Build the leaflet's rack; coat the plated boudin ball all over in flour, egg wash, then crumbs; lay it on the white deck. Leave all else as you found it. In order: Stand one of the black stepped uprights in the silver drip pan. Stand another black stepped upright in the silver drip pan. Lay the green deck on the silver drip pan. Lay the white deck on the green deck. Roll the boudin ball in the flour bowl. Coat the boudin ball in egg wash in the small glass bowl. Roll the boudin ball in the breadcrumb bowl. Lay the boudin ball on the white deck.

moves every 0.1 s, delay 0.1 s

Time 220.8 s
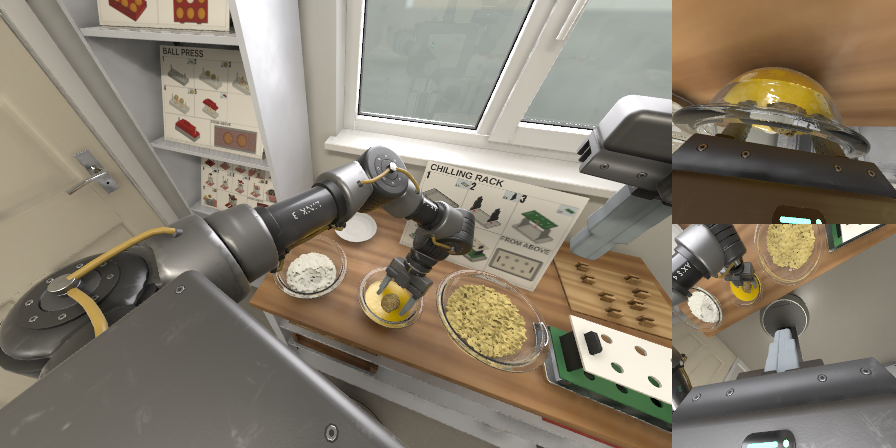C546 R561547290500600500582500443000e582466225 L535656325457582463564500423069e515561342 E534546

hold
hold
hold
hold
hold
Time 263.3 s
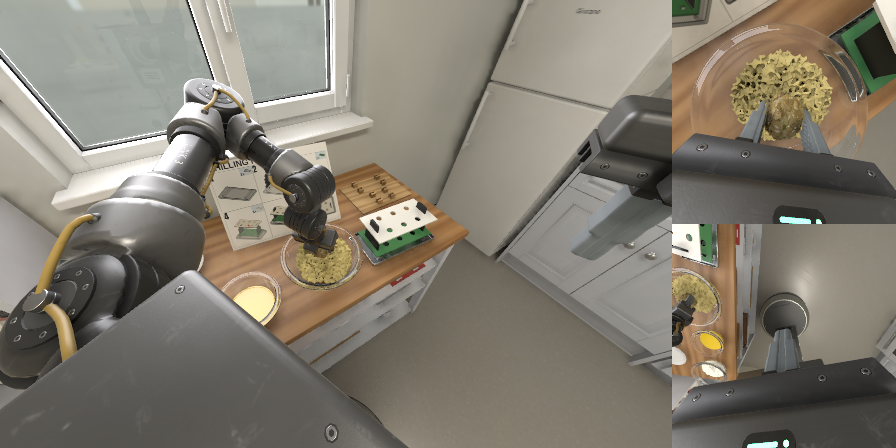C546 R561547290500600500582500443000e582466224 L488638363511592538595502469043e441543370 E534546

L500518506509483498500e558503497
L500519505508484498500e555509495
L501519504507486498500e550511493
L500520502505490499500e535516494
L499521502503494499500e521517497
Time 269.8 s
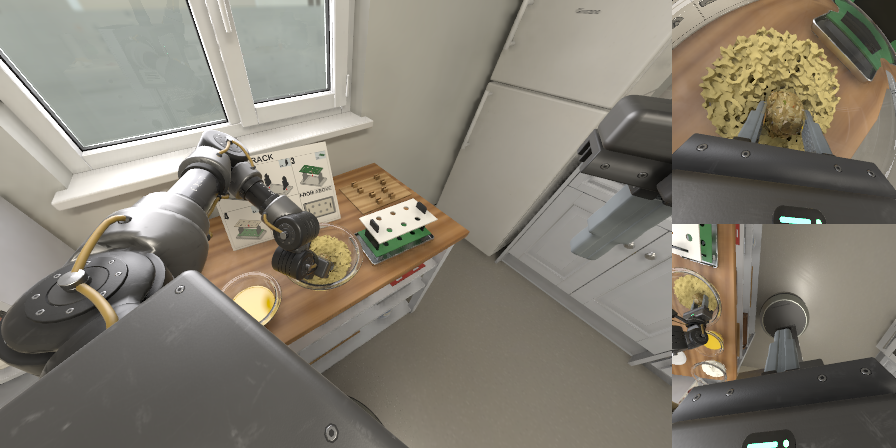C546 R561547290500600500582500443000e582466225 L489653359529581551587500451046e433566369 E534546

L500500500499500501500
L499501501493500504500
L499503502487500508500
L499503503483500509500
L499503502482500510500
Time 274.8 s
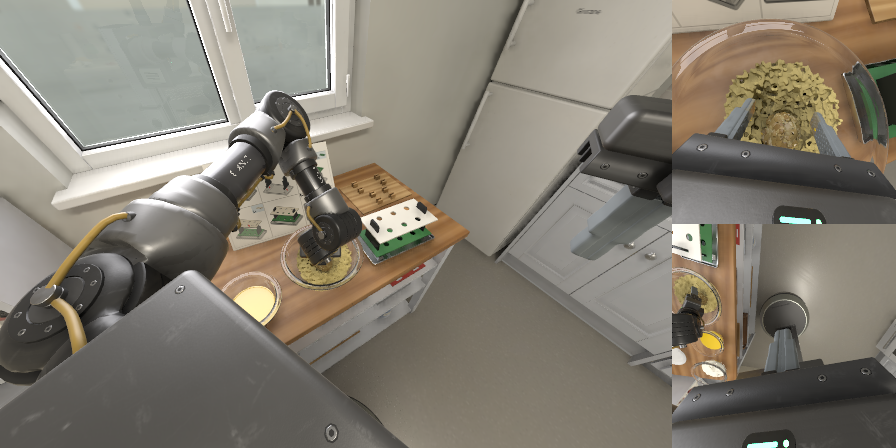C546 R561547290500600500582500443000e582466224 L487647366499584554600500501078e469547368 E534546

hold
hold
hold
hold
hold
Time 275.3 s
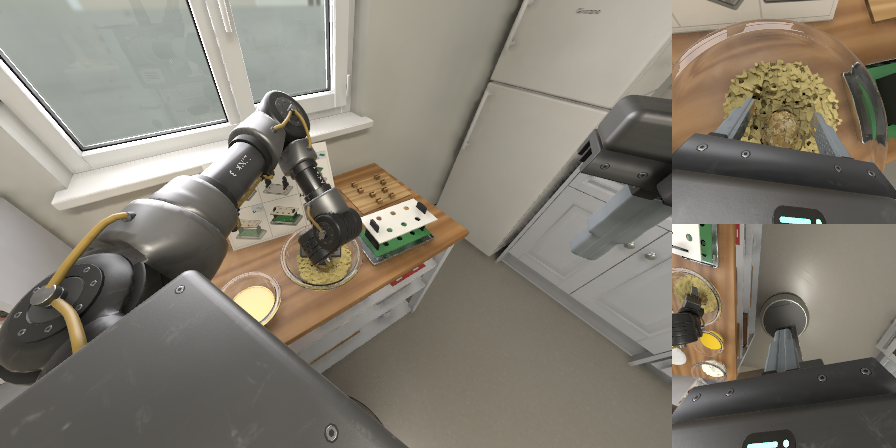C546 R561547290500600500582500443000e582466224 L488647366499584554600500501078e469547368 E534546

hold
hold
hold
hold
hold
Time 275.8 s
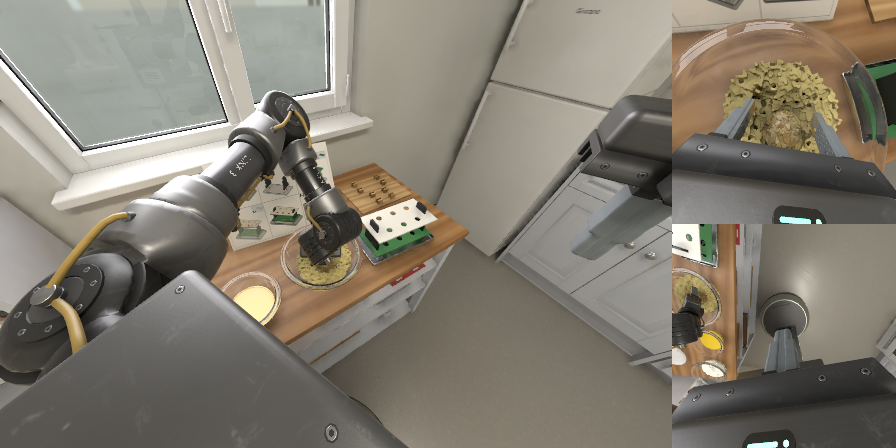C546 R561547290500600500582500443000e582466224 L487647367499584554600500501078e469547368 E534546

hold
hold
hold
hold
hold
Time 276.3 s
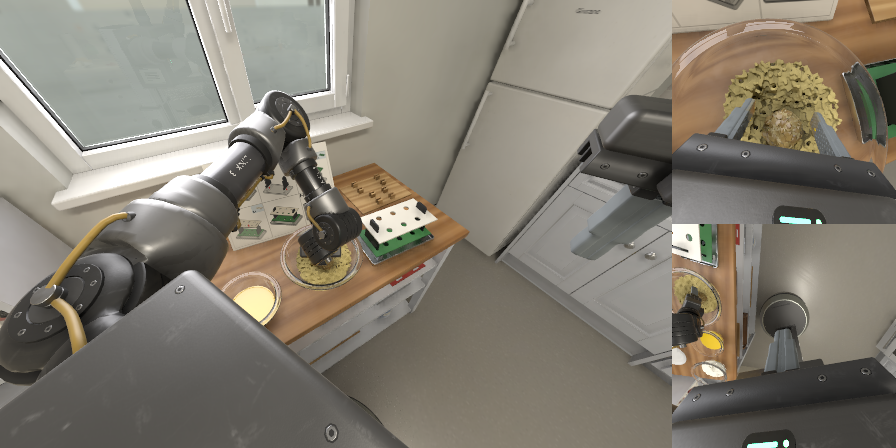C546 R561547290500600500582500443000e582466224 L487647367499584554600500501078e469547368 E534546

hold
hold
hold
hold
hold
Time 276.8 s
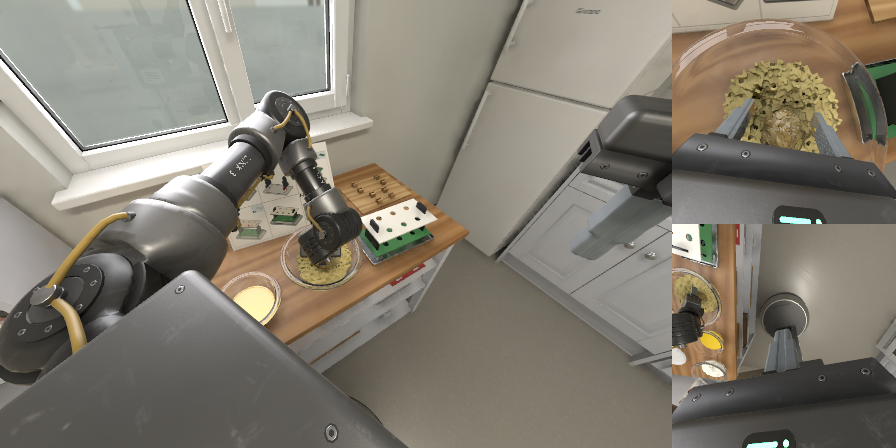C546 R561547290500600500582500443000e582466225 L487647367499584554600500501078e469547368 E534546

hold
hold
hold
hold
hold
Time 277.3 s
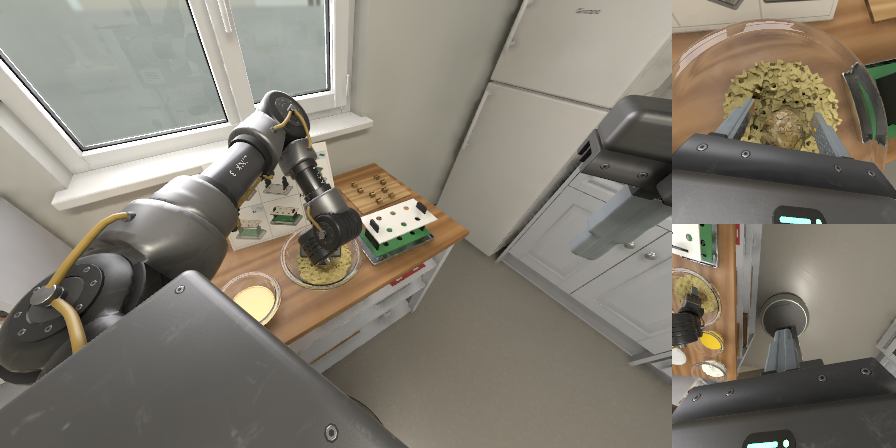C546 R561547290500600500582500443000e582466225 L487647367499584554600500501078e469547368 E534546

hold
hold
hold
hold
hold
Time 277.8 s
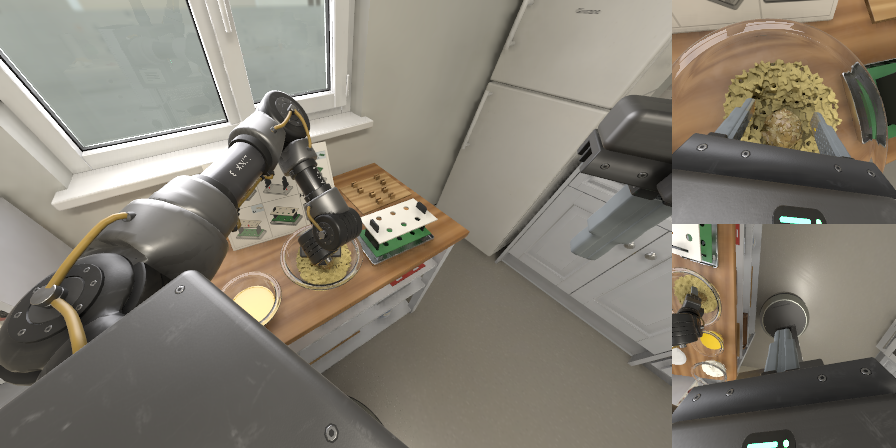C546 R561547290500600500582500443000e582466225 L487647367499584554600500501078e469547368 E534546

hold
hold
hold
hold
hold
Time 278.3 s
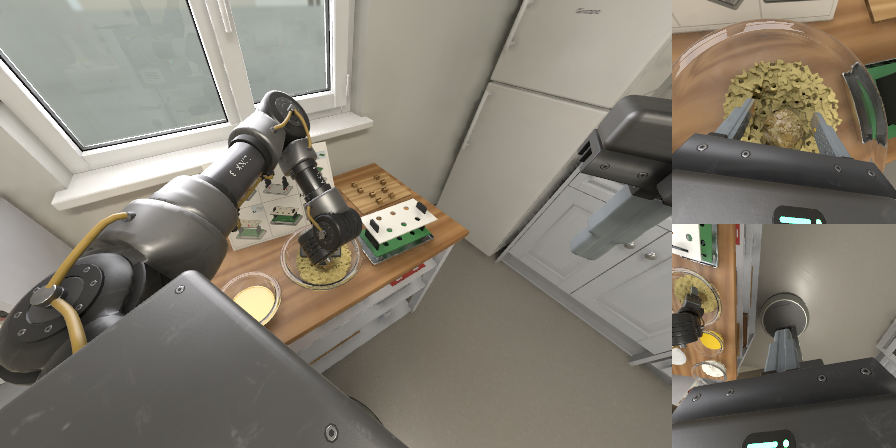C546 R561547290500600500582500443000e582466225 L487647367499584554600500501078e469547368 E534546

hold
hold
hold
hold
L501500499500504500500
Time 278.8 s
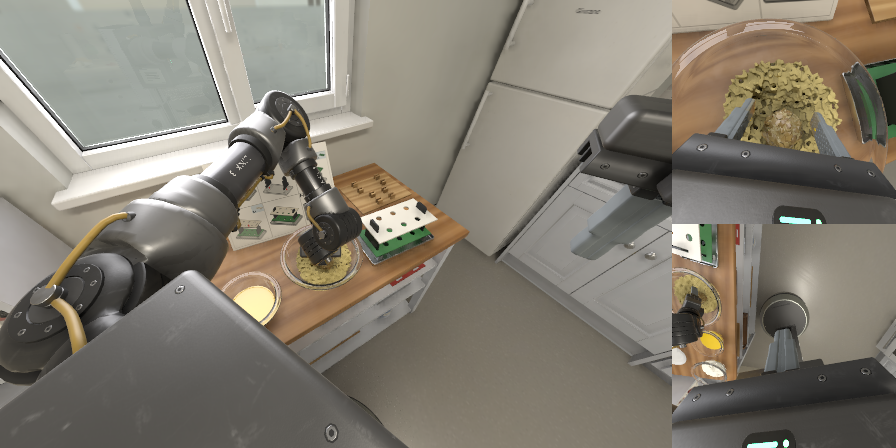C546 R561547290500600500582500443000e582466225 L487647367499584554600500501078e469547368 E534546

L501500499500509500500
L501501498500515500500e480503505
L501502498500518500500
L502502497500520500500
L502502497500520499500e442514506
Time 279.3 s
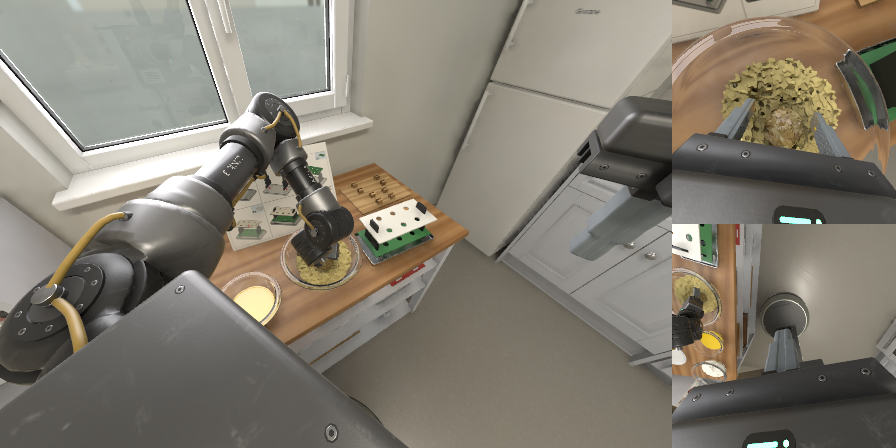C546 R561547290500600500582500443000e582466225 L488648366509584554599500484078e462549370 E534546

L502501496500520499500e431521501
L501501496500520500500e427523497
L502500497500520500500
L502500497500520499500
L502500496500520499500
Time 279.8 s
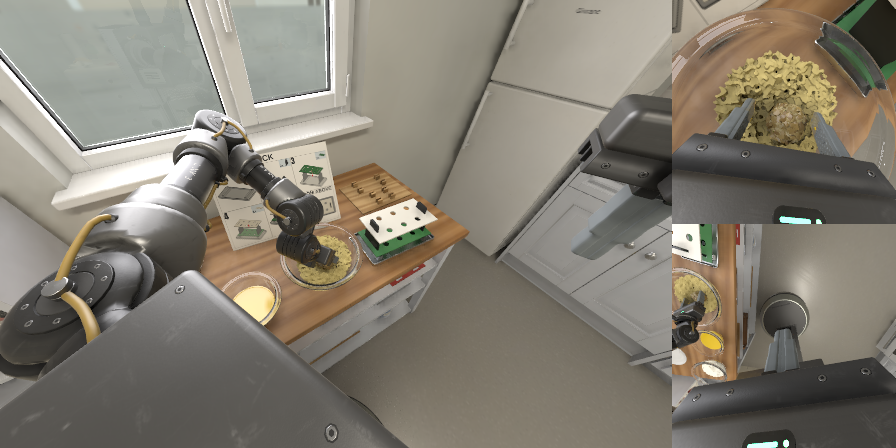C546 R561547290500600500582500443000e582466224 L489648364526584548587501451078e432557370 E534546

L502500496500520499500
L503500496500520499500
L503500496499521499500
L502501496499520499500
L502503496500517499489
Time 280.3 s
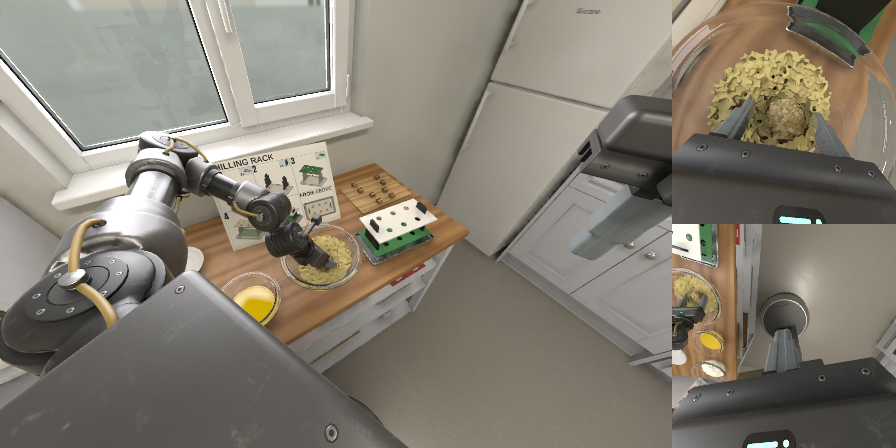C546 R561547290500600500582500443000e582466225 L490649362542584534563501422078e404564361 E534546

L501509497500511499500
L501515498500506499500
L501512499
hold
L500500500
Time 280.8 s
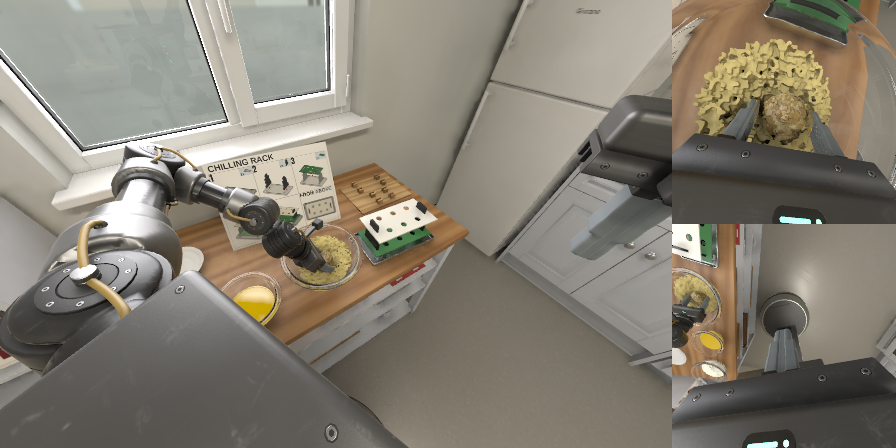C546 R561547290500600500582500443000e582466224 L490654361547584528552500414067e401567359 E534546

L500499500500500500478
hold
hold
L500500500
L500500499499500501500
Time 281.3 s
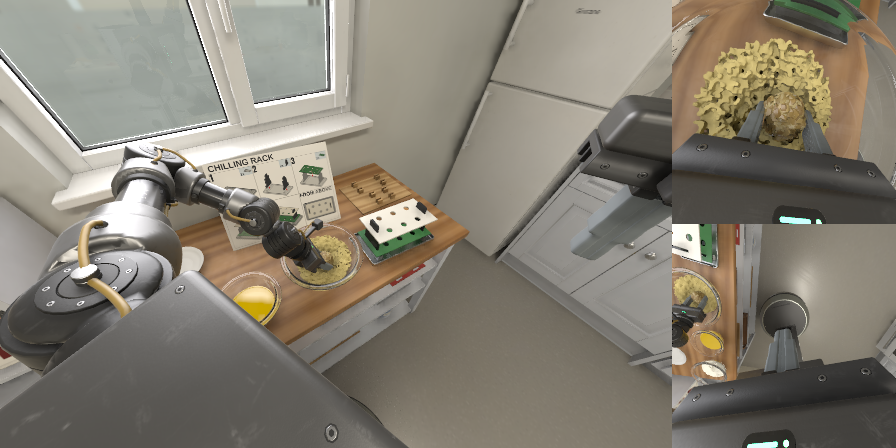C546 R561547290500600500582500443000e582466225 L490654361547584528551500414047e401567359 E534546

L498502499496500506500e516491509
L497503499492500512500
L495503500490500516500
L494503500490500518500
L493503500490500518500
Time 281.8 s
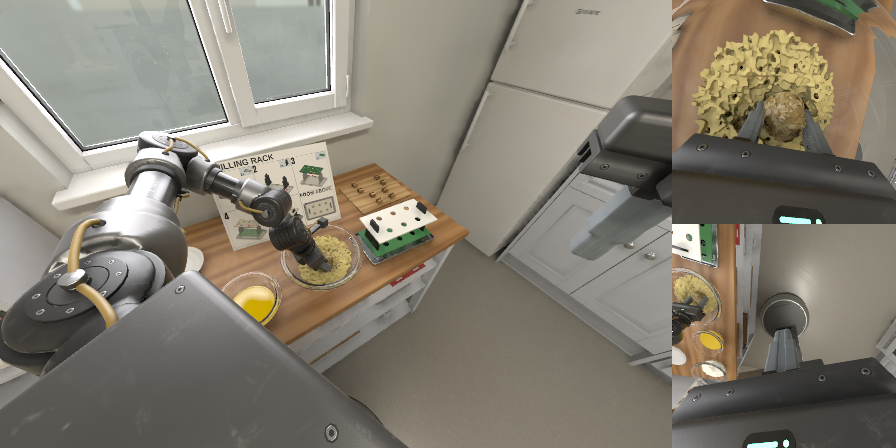C546 R561547290500600500582500443000e582466225 L489655361536591520551499414046e410562364 E534546

L492503500490500518500
L492502500490500518500
L493501500490500517500
L494500500490500517500
L494500500490500517500
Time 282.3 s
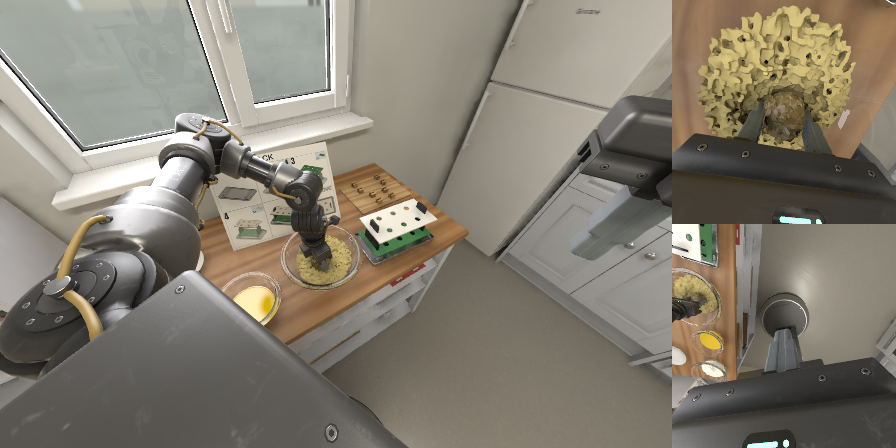C546 R561547290500600500582500443000e582466225 L486656361507600504551500414046e429556369 E534546

L494499500490500517500e540493505
L494499499490500517500
L494500499490500517500
L494500499491500516532e540499500
L496500500494500510500
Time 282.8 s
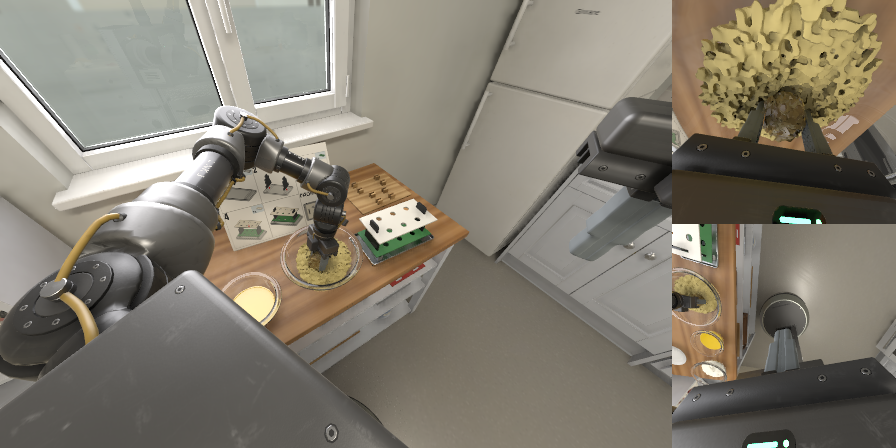C546 R561547290500600500582500443000e582466225 L483656361478597486551500414046e448555371 E534546

L499499500498500504500
hold
hold
hold
L500499500501500499500
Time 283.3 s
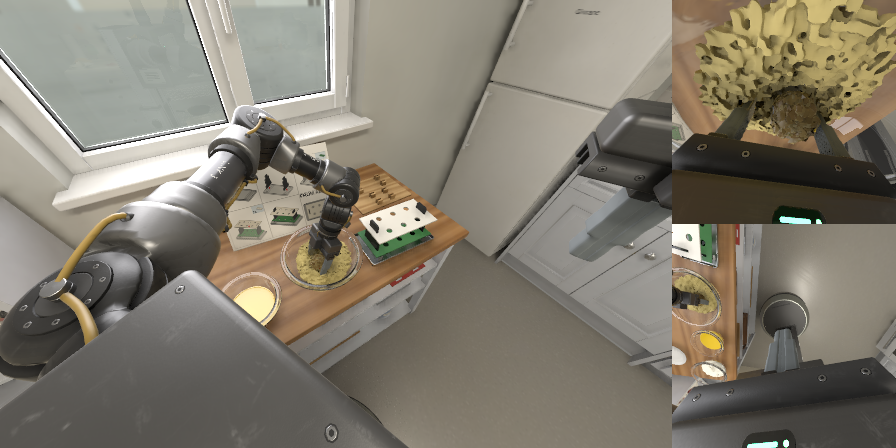C546 R561547290500600500582500443000e582466225 L482656361470593482552500414078e455554371 E534546

L501496501504500494500
L503492502507500488500
L503488503510500484500
L503488502510500482500
L504488502510500482500
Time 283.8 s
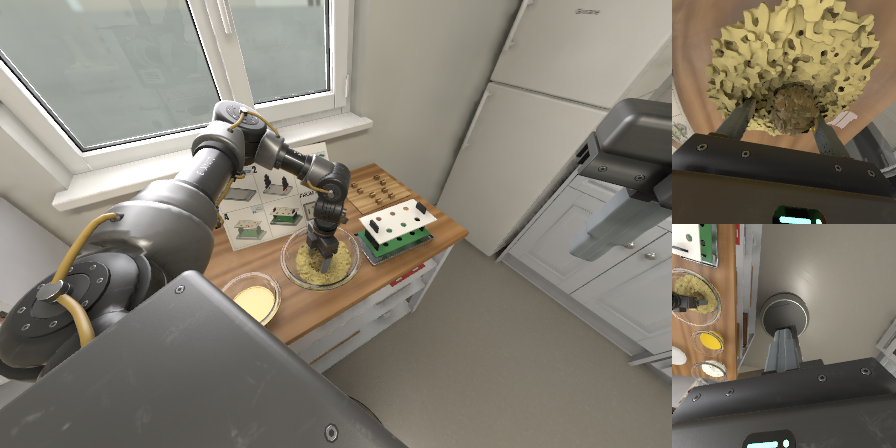C546 R561547290500600500582500443000e582466225 L483653362485599492551500414078e440551371 E534546

L505488502510500483500
L505491502510500483500
L504495502510500483500
L503498502510500483500
L503500502510500483500
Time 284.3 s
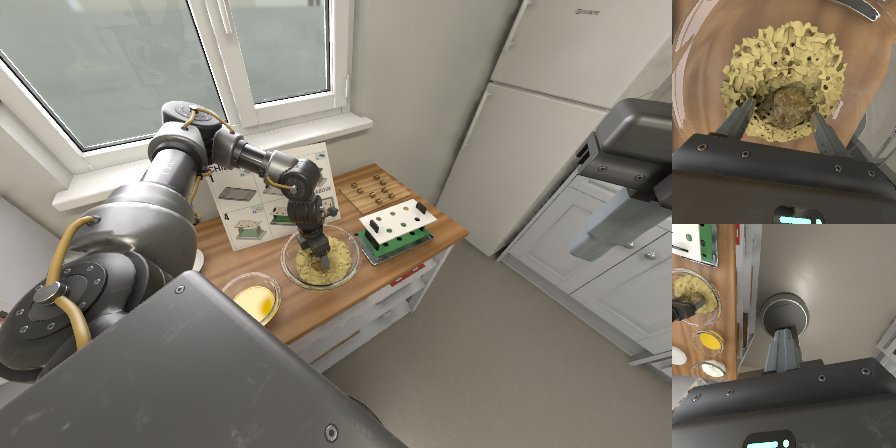C546 R561547290500600500582500443000e582466225 L485648363513599507551500414078e423551368 E534546

L504500502510500483500
L504499502510500483500
L504499502510500483500
L504499502510500483500
L504499502510500482500
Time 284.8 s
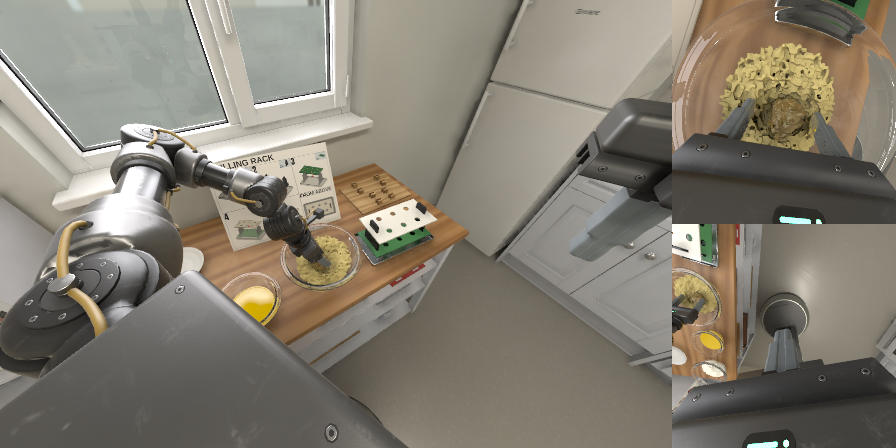C546 R561547290500600500582500443000e582466225 L487648364542587525551500414078e399561358 E534546

L503499502510500483500
L500498502507500489500
hold
hold
hold
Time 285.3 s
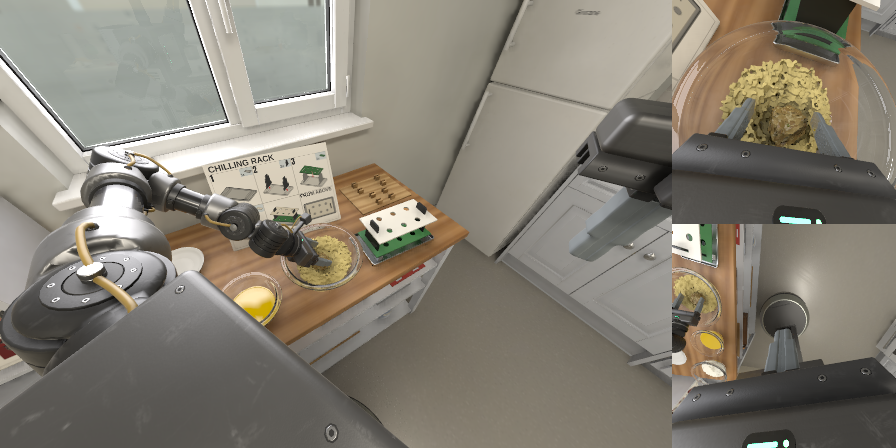C546 R561547290500600500582500443000e582466225 L488647365557574534552500414078e391566352 E534546

L501501500
hold
hold
hold
hold
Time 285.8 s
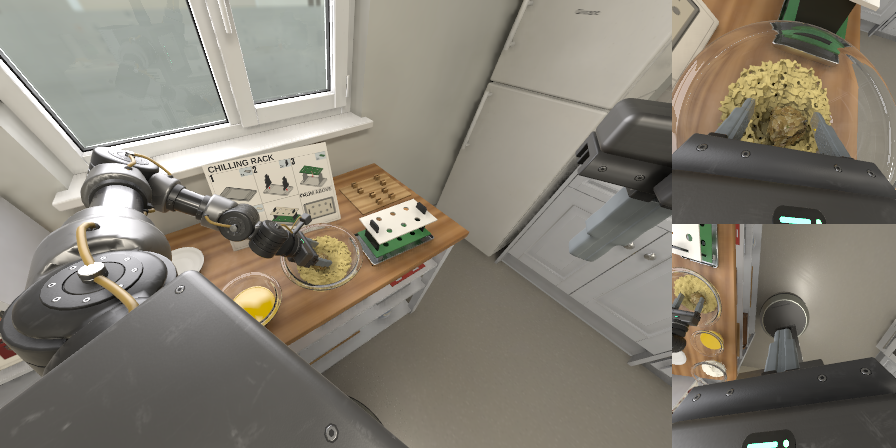C546 R561547290500600500582500443000e582466225 L488648365557574534551500414078e391566352 E534546

hold
hold
hold
hold
hold
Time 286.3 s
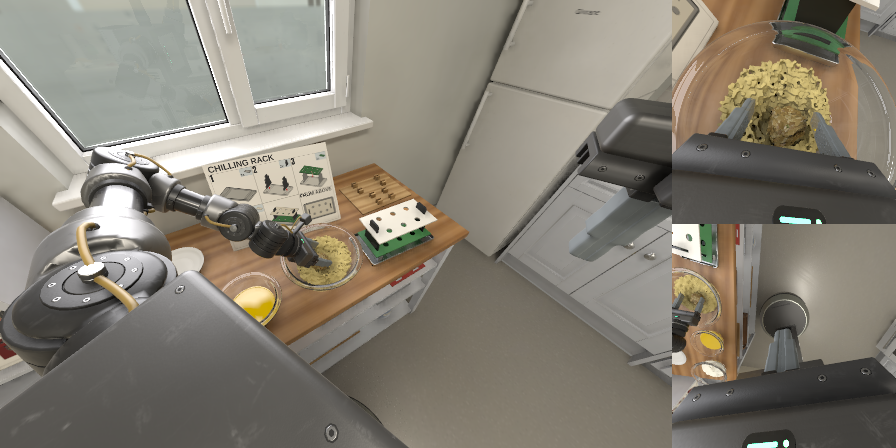C546 R561547290500600500582500443000e582466225 L488648365557574534551500414078e391566352 E534546

hold
hold
hold
hold
hold
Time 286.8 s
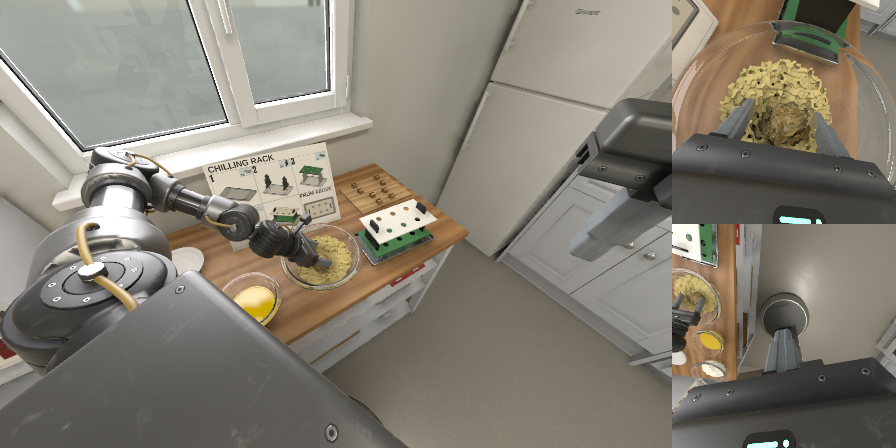C546 R561547290500600500582500443000e582466225 L488648365557574534551500414078e390566352 E534546

hold
hold
hold
hold
hold
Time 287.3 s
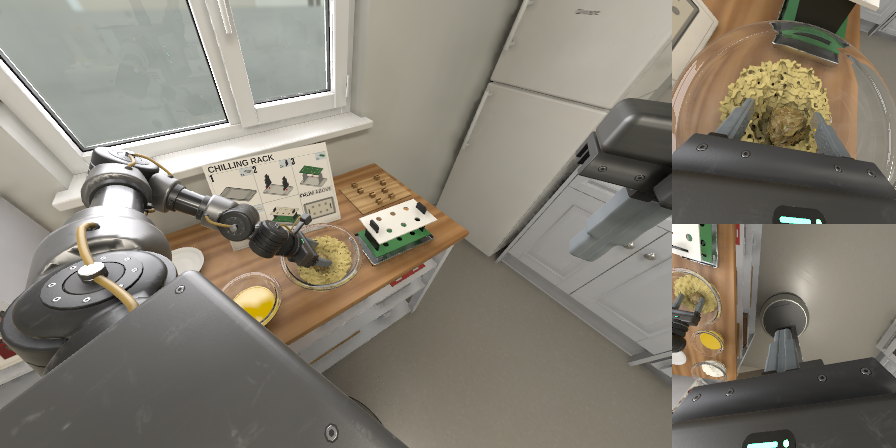C546 R561547290500600500582500443000e582466225 L488648365557574534551500414078e390566352 E534546

hold
hold
hold
hold
hold
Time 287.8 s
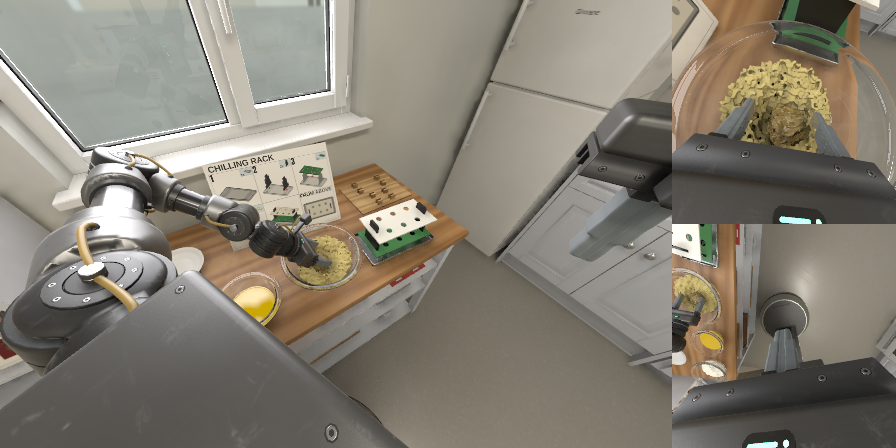C546 R561547290500600500582500443000e582466225 L488648365557574534551500414078e390566352 E534546

hold
hold
hold
hold
hold
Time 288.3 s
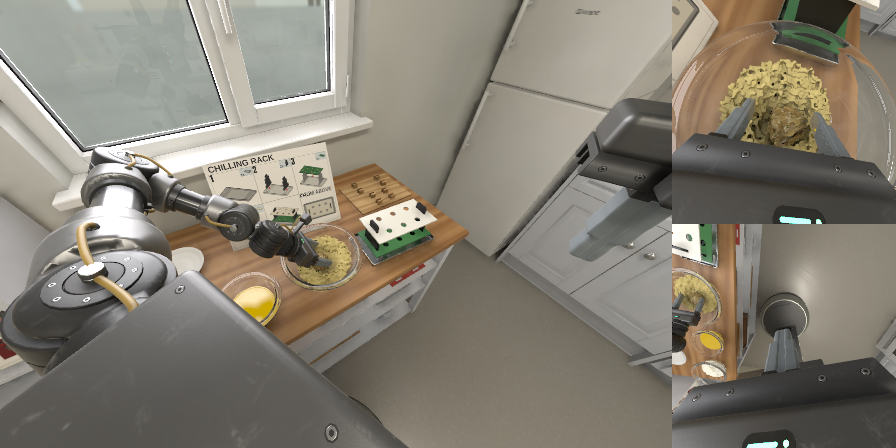C546 R561547290500600500582500443000e582466225 L488648365557574534551500414078e390566352 E534546

hold
hold
hold
hold
hold
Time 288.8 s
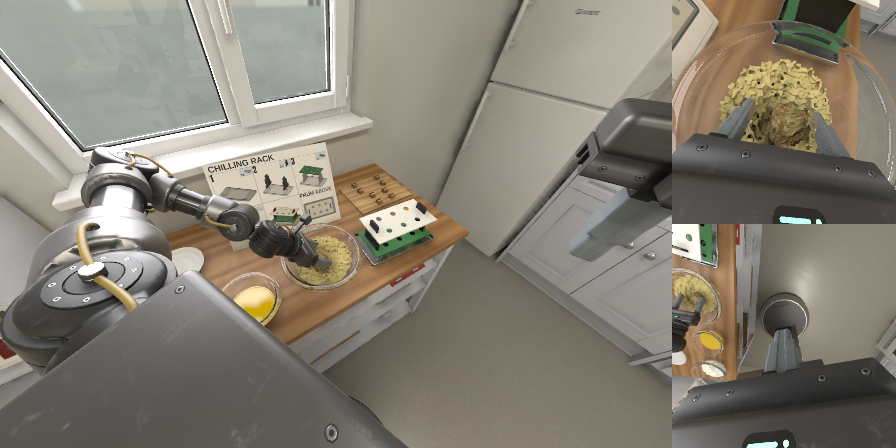C546 R561547290500600500582500443000e582466225 L488648365557574534551500414078e390566352 E534546

hold
hold
hold
hold
hold
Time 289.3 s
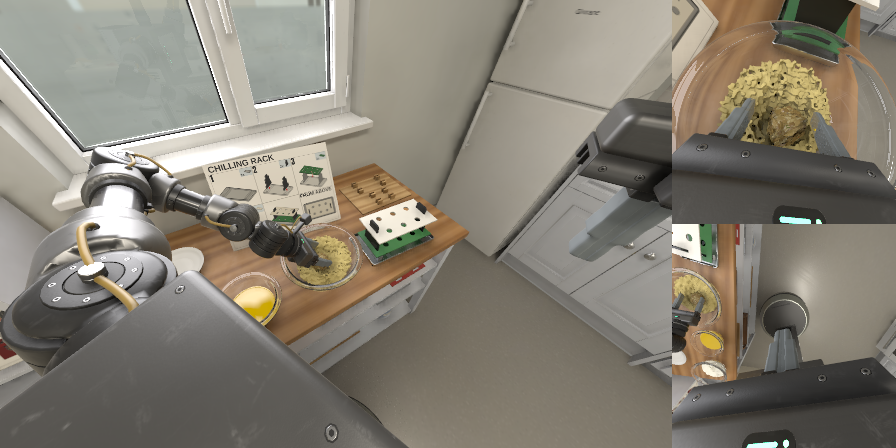C546 R561547290500600500582500443000e582466225 L488648365557574534551500414078e390566352 E534546

L499507494499500502497
L499515489498500504500e510502508
L499519490498500504500e512505508
L500517496499500502492
L499511499
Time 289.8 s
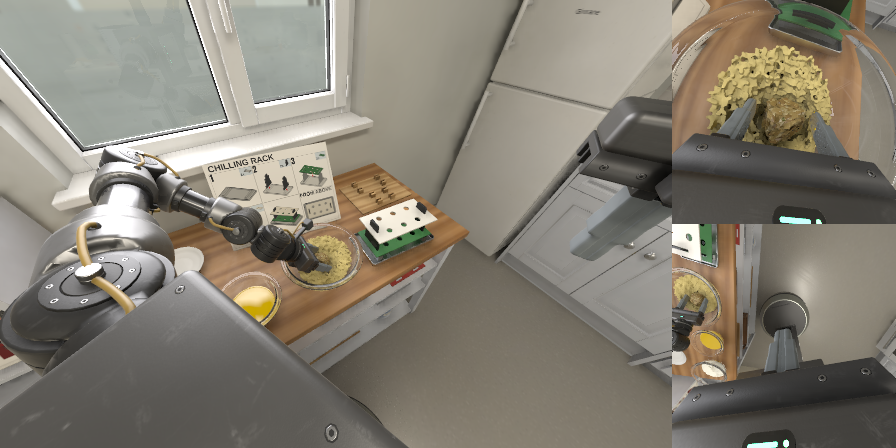C546 R561547290500600500582500443000e582466225 L488652362555577533551500414075e394567354 E534546

hold
hold
L499500500500500500478
hold
hold
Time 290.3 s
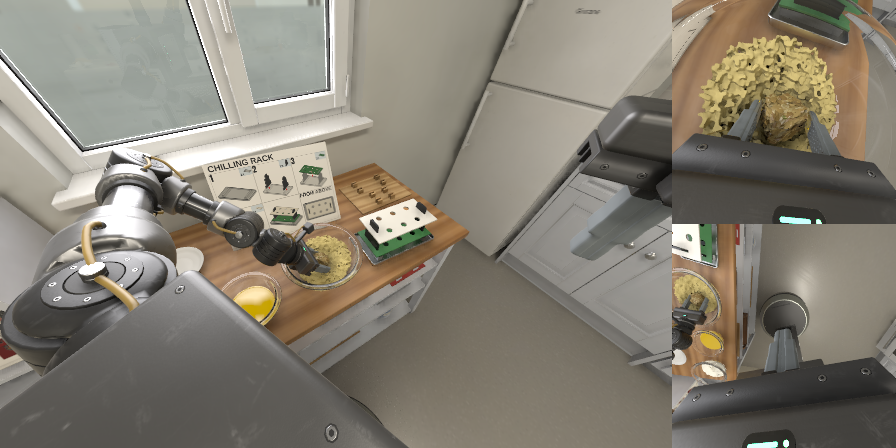C546 R561547290500600500582500443000e582466225 L487655362554578532552500414053e394568354 E534546

hold
L500500499498500503500
L501501499494500510500
L501501501490500515500
L500501503489500518500
